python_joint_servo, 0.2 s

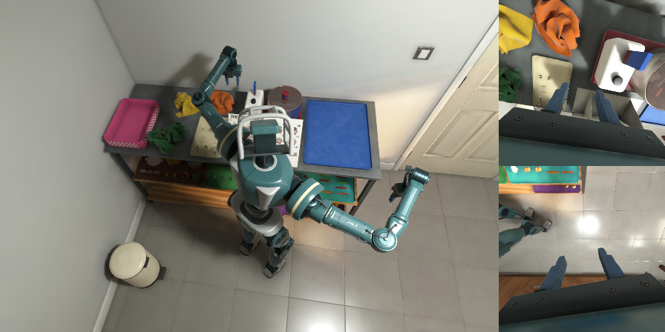R joints 90 81 -77 93 -89 103 -37, 409 -485 283, -1 1 -100, 76 -65 -1, 60. L joints 81 81 -60 73 82 -111 26, 388 598 311, -2 -1 -100, 59 -81 -1, 50. Torso joints 493. Base. Camera -463 -465 1578, 35 40 -85, 71 -71 -4
right.servo_j([1.576, 1.406, -1.349, 1.627, -1.550, 1.802, -0.641])
right.gripper.move(0.060)
left.servo_j([1.417, 1.413, -1.044, 1.275, 1.436, -1.940, 0.461])
left.gripper.move(0.050)
torso.move(0.493)
base.move(0.000, 0.000, 0.000)

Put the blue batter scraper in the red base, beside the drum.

finish()
